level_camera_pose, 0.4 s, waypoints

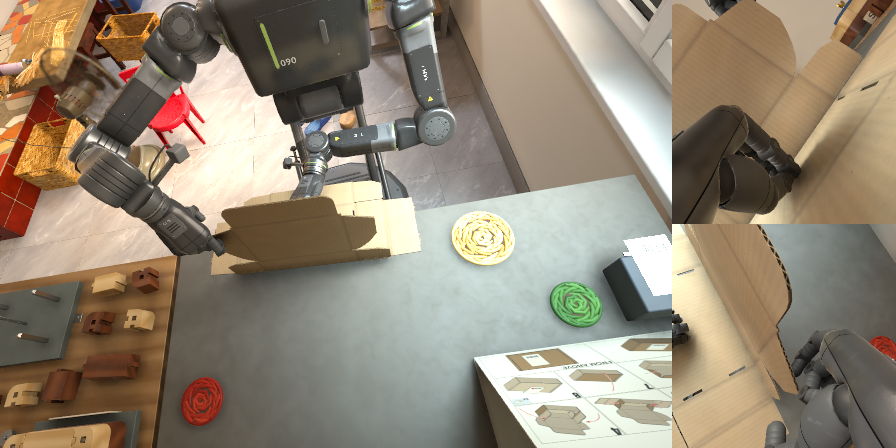R -370 604 334, -8 91 41, 55 38 -74, 30, tips 16 16 107, 16 78 108, 6 43 74, -10 40 66, -21 39 60. L -213 789 417, 7 67 -74, 37 67 65, 0, tips 12 -47 121, 22 -51 126, 4 -52 126, -12 -47 122, -28 -49 109. Base. Camera 802, -15 87 47, 98 17 0
R408651333492591541555538426030t500500500i500500500m500500500r500500500l500500500 L447697354507567426537567565000t500500500i500500500m500500500r500500500l500500500 B500500500

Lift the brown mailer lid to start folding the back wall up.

R400657313491594532550532419030i500499499 L447699354508568427537566565000t503501501i499507497m501506497
